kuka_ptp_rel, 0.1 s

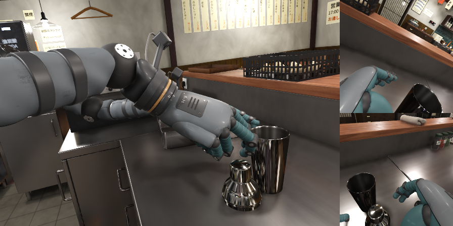R joints 78 34 -80 91 -139 64 -75, 604 -73 153, 27 46 -85, 87 -50 0, 66, tips 15 7 124, 24 87 126, 6 88 125, -10 40 66, -21 39 59. L joints 44 19 -38 69 22 -27 91, 679 66 121, 50 -77 -41, -84 -54 0, 96, tips 15 12 123, 21 -102 125, 4 -107 125, -13 -107 121, -29 -104 102. Torso joints 727. Camera 533 -424 316, -4 96 -26, 99 0 -12

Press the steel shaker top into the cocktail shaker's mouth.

R: PTP_REL {A1 -1.15, A2 -0.94, A3 -0.08, A4 -0.93, A5 -2.57, A6 -0.32, A7 2.76}
R: GRIP(66.2)
